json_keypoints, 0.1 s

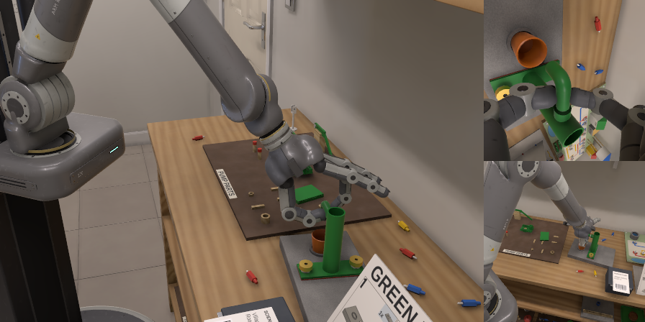R 688 43 135, 59 7 -80, 73 37 57, 10, tips 0 -19 158, 30 103 173, 0 14 159, -30 103 173. Camera 818 -793 675, -31 83 -46, 94 35 0
{"arm": {"points": [616.5, 35.5, 231.0, 676.6, 37.8, 126.1, 698.8, 49.1, 143.4], "thumb": [0.0, -19.3, 157.5], "index": [30.3, 103.3, 172.7], "middle": [0.0, 14.3, 159.3], "ring": [-30.3, 103.1, 172.7]}}

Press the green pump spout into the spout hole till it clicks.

{"arm": {"points": [616.7, 34.8, 230.8, 680.7, 38.8, 128.9, 695.3, 46.3, 140.3], "thumb": [0.0, -11.3, 153.5], "index": [30.3, 99.1, 175.1], "middle": [0.0, 2.3, 153.3], "ring": [-30.3, 98.3, 175.2]}}
